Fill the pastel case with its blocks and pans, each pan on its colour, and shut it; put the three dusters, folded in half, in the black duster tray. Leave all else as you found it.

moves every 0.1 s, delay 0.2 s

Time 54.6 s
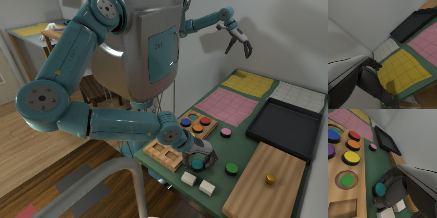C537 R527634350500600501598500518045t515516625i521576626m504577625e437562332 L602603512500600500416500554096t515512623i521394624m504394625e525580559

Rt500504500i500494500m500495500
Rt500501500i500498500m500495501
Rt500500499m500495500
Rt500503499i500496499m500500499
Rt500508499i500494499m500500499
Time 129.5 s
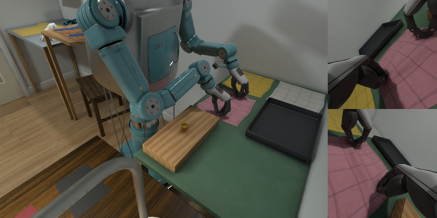C537 R561635423500600500593500463001t515544624i521558625m505562625e485598382 L592636457500600500433500575000t514446619i522443624m504436623e539595537

Rt500495500i500501499m500498500 Li498513495
R499500500t500484500i500508499m500505500 L500499500t504489494i498514494m500502499
R499497500t501480500i500517499m500512500 L500498500
R500496500t500475499i500520499m500516500 L501497500t502509505i500502501m500501502
Rt500480500i500516500m500516500
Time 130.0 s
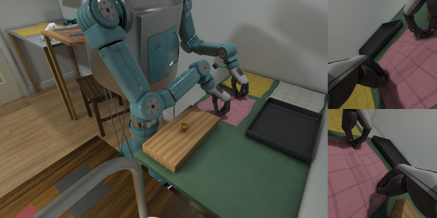C537 R561635422500600500593500463008t515538625i521561625m505561625e485598382 L592635457500600500433500575000t513446619i521443624m504438623e539595537

L500499500t502507505i500503501m500501502
Rt500494500 Lt502502502i500506500m500504501
L500500500t501499500i500506499m500504500
Li500508499m500505500
Rm500501500 Lt501500500i500504499m500507500
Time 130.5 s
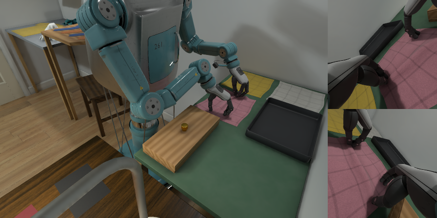C537 R561634422500600500593500463050t515515624i521579625m504579625e485598382 L592634457500600500433500575000t514455625i521445626m504440625e539595537

R500498500t500494500i500506500m500506500 L500497500t501509500i500495500m501500500
R500495501500501500500t500488500i500511500m500512500 L500494499500499500500t501514500i500487501m500493500
R500493501500502500500t500484500i500516500m500516500 L500492499t501517500i500484501m500485500
R500493501500502499500t500487500i500512500m500513500 L500493499500499500500t501519499i499482499m500484500
R501494501500502499500i500507500 L500494499t500519500i499483499m500482500
